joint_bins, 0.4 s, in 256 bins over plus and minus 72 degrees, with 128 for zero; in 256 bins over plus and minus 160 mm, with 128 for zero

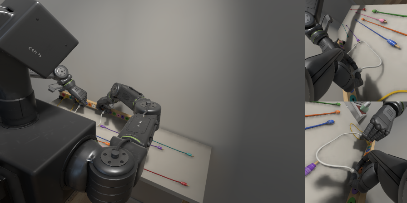R joints 83 -1 -97 51 109 -46 -50, 588 136 31, 17 0 -99, 0 100 0, 2, tips 16 28 91, 16 47 91, 6 38 53, -9 36 47, -19 35 43. L joints 94 59 -109 89 126 -49 -80, 544 251 52, 23 1 -97, -3 100 0, 2, tips 15 -28 91, 16 -47 91, 6 -37 55, -8 -35 49, -18 -34 45. Torso joints 639. Base. Camera -172 -333 647, 84 23 -50, 35 -92 16

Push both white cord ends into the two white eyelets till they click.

128 128 128 127 128 128 128 2 128 128 128 128 128 128 128 128 128 128 128 128 128 128 128 128 128 128 128 128 128 128 0 128 128 128 128 128 128 128 128 128 128 128 128 128 128 128 128 128 128 128
